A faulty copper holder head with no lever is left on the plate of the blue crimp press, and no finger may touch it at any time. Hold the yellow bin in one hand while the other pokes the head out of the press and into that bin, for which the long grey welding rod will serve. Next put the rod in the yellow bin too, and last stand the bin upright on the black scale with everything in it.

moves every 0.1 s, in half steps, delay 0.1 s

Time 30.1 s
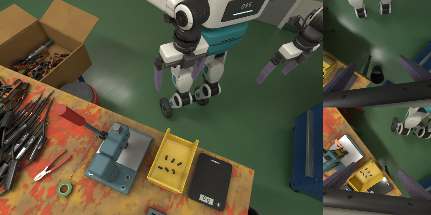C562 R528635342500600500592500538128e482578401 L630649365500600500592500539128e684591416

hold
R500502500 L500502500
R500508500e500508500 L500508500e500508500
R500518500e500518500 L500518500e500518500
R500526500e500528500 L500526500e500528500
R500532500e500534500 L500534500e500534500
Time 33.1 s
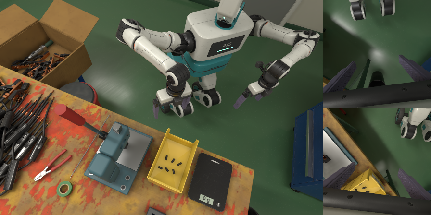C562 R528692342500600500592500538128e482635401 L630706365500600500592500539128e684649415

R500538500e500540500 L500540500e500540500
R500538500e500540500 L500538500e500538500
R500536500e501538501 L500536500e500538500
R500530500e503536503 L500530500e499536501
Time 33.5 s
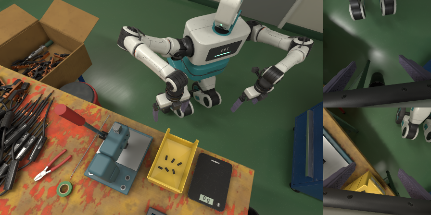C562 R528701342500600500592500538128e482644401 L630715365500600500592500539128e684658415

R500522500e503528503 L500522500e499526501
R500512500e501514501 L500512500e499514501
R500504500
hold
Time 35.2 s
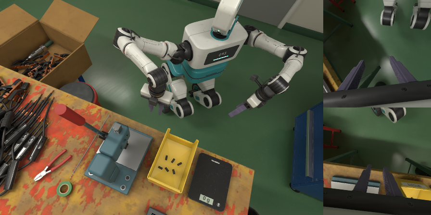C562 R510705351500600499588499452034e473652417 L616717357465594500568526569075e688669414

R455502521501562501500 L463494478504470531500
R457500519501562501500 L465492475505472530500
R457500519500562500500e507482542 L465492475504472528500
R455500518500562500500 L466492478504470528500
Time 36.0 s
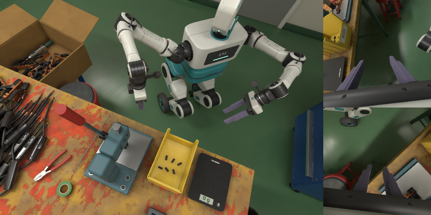C562 R490705360500600500510500401034e475646433 L600714348432571481516539591075e695680416

R456504505500562503500e505494513 L468492475505472530500
R459506500501562501500e496504504 L470492474504472528500
R459506497500562500500 L468492475504472528500
R457506495500562500500 L470490474504470528500
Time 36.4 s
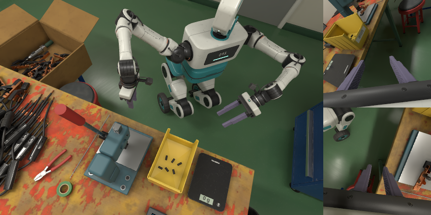C562 R481706360500600500463500407034e475646435 L593712342423556468488536592075e697683417

R459506494500562503500e496506496 L472492474504470528500
R459508494500562503500e493510496 L472490474502470530500
R460508495500560500500 L472490474504472528500
R467504497500550500500 L478490479502478524500
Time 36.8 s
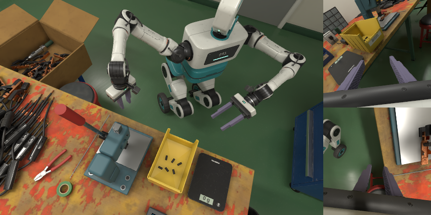C562 R472708360500600500424500435034e475646434 L587710337422540452460527588075e696680417

R474504495500538500500 L478494485502482518500
R479504496499532501500 L477498492503486517500
R474504498499536501500 L484494488505484518500e398360505
R469504495500548500500 L491490475503476523500e397406501
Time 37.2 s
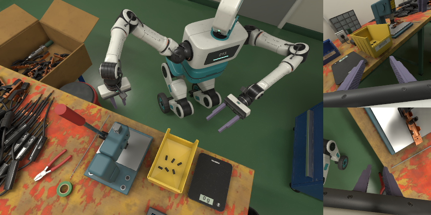C562 R466709359500600500408500460034e476644433 L581709334423530443446518582075e681654418

R463506495500558500500 L485490466503470525500
R459508494500562500500 L475492462503470525500
R459508491500562500500 L469496460502474524500e436506478
R459516485500560500500 L468500458502480518500e457526473
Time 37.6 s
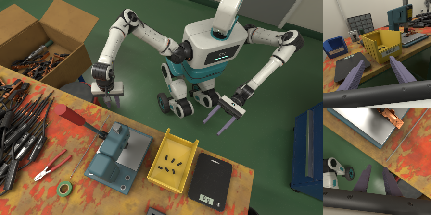C562 R457710358500600500400500504034e477643429 L577707327432518429428504570075e663648415

R460526478500554503500 L466502460502486513500e474534472
R467538468500536503500 L469504465e485536475
R476544464500518500500 L477506472500498503500e494534480
R485538469 L484504479e500528486
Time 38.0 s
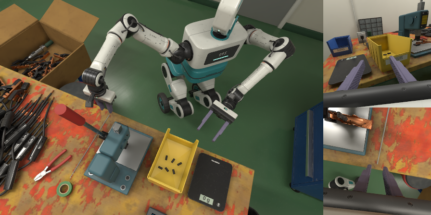C562 R449717352500600500407500537034e476646421 L570708319437514424423497563075e659656410

R492524479 L491500489e501518493
R497508489499500501500 L497500497e503508497
R500502497 L499500499
hold
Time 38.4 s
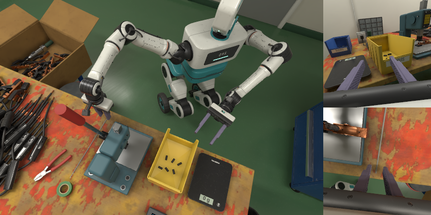C562 R448721349500600500408500539034e475648418 L568708317437514424423497563075e659659409

hold
Le507506498
Le524522495
Le538540492
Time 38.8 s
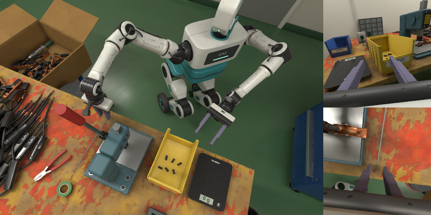C562 R448721349500600500408500539034e475648418 L568708317437514424423497563075e662661408

Le539548491
Le538550492
Le534552494
Le530554495
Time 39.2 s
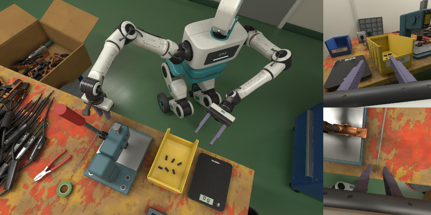C562 R448721349500600500408500539034e475648418 L568708317437514424423497563075e669671406

Le525554497
Le520552497
Le518556498
Le513554498
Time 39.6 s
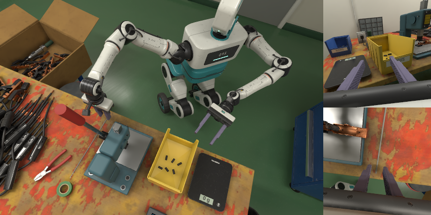C562 R448721349500600500408500539034e475648418 L568708317437514424423497563075e674683405

R500504500 L497500497e504546498
R500508500e500502500 L491500492e493528496
R500512500 L484504482500498500500e476512491
R500518500 L477504469e464508488
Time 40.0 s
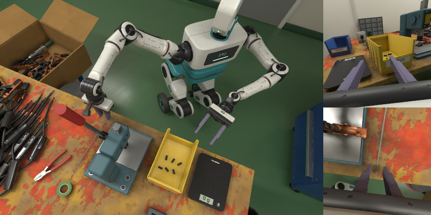C562 R448722349500600500408500539034e475648418 L567708315437514423422497563075e672689404

R500526500 L471510461500498500500
R499522499 L468506458500496500500
R500520500 L469508460500496500500
R500518500 L469506460500496500500
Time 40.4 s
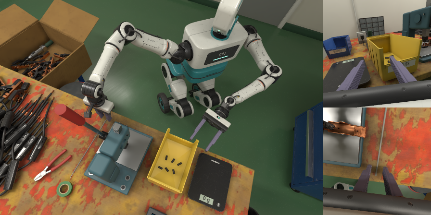C562 R448727349500600500408500539034e474649418 L560710307439514422421496561075e661691402

R500514500 L472506462500496500500
R500512500 L478504474
L488504483500498500500
R500502500 L496502493e490508499
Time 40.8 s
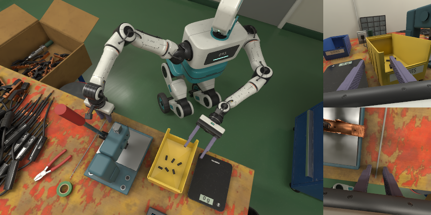C562 R448730349500600500408500539034e474650418 L555711300441514421420496560075e652692401

Re500500500 Le497508500
hold
hold
hold
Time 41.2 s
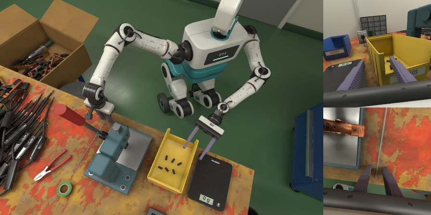C562 R448730349500600500408500539034e474650418 L554711299441514421420496559075e651693401

R500504500
R500506500
R500508500
R500502500
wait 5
R500502500500500500466 L500500500500500500460
L500500500500500500460
L500500500500500500460
hold
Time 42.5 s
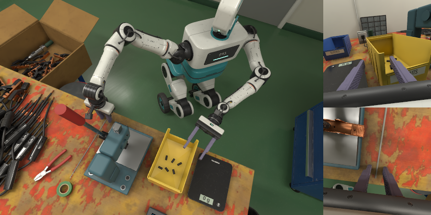C562 R448730349500600500408500539034e474650418 L554711299441514421419496559075e651693401

L500502500500500500460
L500502500500500500460
L500500500500500500465
hold
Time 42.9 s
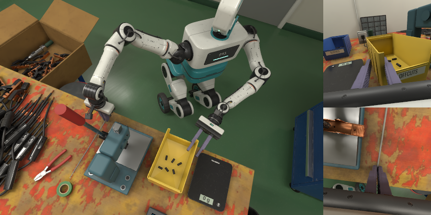C562 R448730349500600500408500539004e474650418 L554711299441514421420496559032e651693401

hold
L494500503
hold
hold
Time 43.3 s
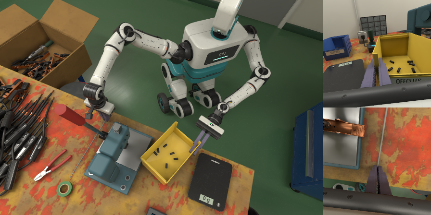C562 R448730349500600500408500538004e474650418 L554711299441514420419497559008e651693401

R500494500 L507500504501502501500
R500486500 L519500509501506501500
R501472499 L530500512501512501500
R500462500 L534500513500518500500
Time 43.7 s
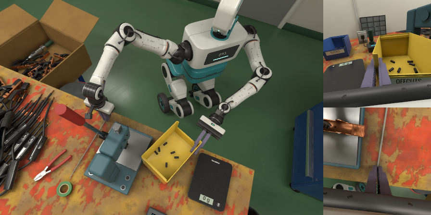C562 R448728349500600500408500539004e474649418 L557711301438514423422497562008e657693401

R500456500 L530500512500520500500
R500458500 L524500512501518501500
R499470499 L517500508501514501500
R500482500 L511500505500510500500
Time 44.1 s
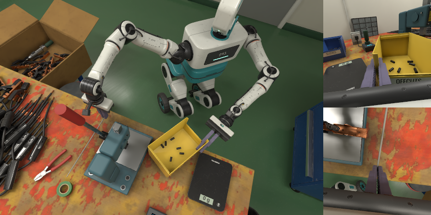C562 R448719349500600500408500539004e476647418 L563711303428514432431497573008e664692402

R500492500 L506500503
L504500501501502501500
L500500500
L500500500
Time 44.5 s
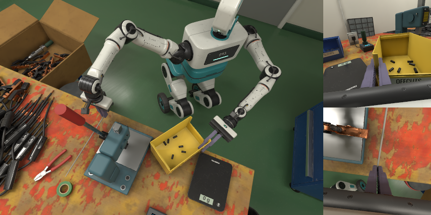C562 R448718349500600500408500539004e476647418 L565711304425514435434497575008e665691402

hold
hold
L500500500500500500540
L500500500501500501540
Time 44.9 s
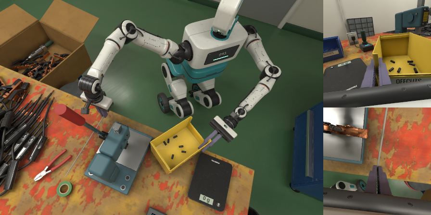C562 R448718349500600500408500539004e476647418 L565711304425514435434497575008e665691402

L500500500501500501540
L500500500500500500540
L500500500500500500540
L500500500500500500540
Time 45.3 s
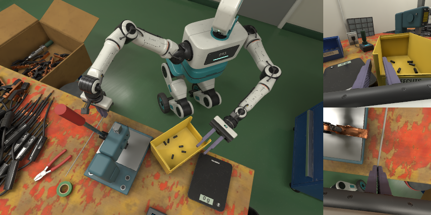C562 R448718349500600500408500539004e476647418 L565711304425514435434497575048e665691402

L500500500500500500540
L500500500500500500540
L500500500500500500523
hold
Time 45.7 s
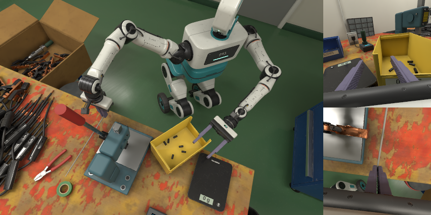C562 R448718349500600500408500539004e476647418 L565711304425514435434497575088e665691402

hold
hold
hold
hold
L509498508
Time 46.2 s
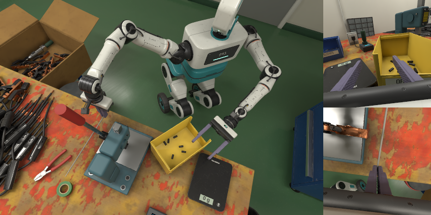C562 R448718349500600500408500539004e476647418 L565711304425514435434497575092e665691402

L520496519
L540490536
L555486552
L557488559494498494500
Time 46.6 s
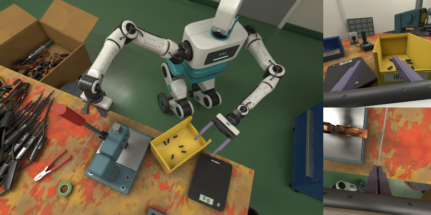C562 R448718349500600500408500539004e476647418 L571710309425514435434497575092e678690406

L542494557487498485500
L518504542481498476500
L499510527480496472500
L488512522478496471500
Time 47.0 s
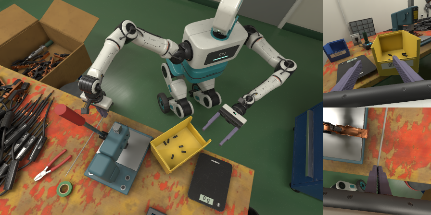C562 R448718349500600500408500539004e476647418 L579709320429516432433514573092e686685410

L484514520477496472500
L485514519477496472500e484486493
L486512517478496471500e486482495
L486512520478494471500e477476492
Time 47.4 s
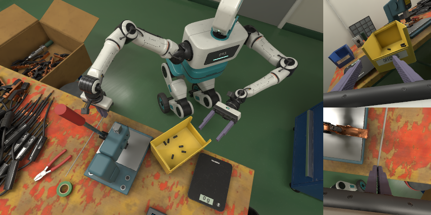C562 R448718349500600500408500539004e476646418 L576712324435517426436540566092e683681409

L486512520477494472500
L486512517477496472500
L486512517478496471500
L485510519478496471500
